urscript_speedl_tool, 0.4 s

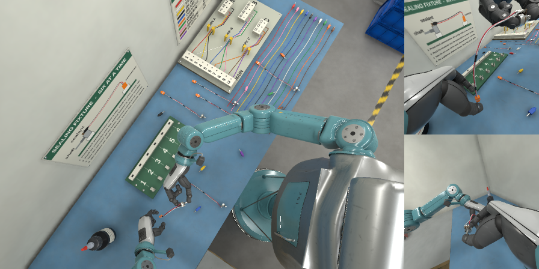R -64 884 -51, 35 49 -80, -92 2 -39, 8, tips 15 31 124, 15 62 125, 7 45 62. L -164 1007 -121, 32 93 19, 53 -1 -85, 20, tips 15 -23 125, 15 -71 126, 6 -44 74. Base. Camera 1139, 0 98 20, 100 0 0

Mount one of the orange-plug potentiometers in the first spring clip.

speedl(in_tool([0.000, 0.000, 0.000, 0.00, 0.00, 0.00]), a=5) # right
rq_move(255) # right
set_thumb([0.000, 0.000, 0.000]) # right
set_index([0.000, 0.000, 0.000]) # right
set_middle([0.000, 0.000, 0.000]) # right
speedl(in_tool([0.000, 0.031, 0.025, 0.02, 0.00, -0.02]), a=5) # left
rq_move(202) # left
set_thumb([0.000, 0.000, 0.000]) # left
set_index([0.000, 0.000, 0.000]) # left
set_middle([0.000, 0.000, 0.000]) # left
set_base([0.000, 0.000, 0.000])
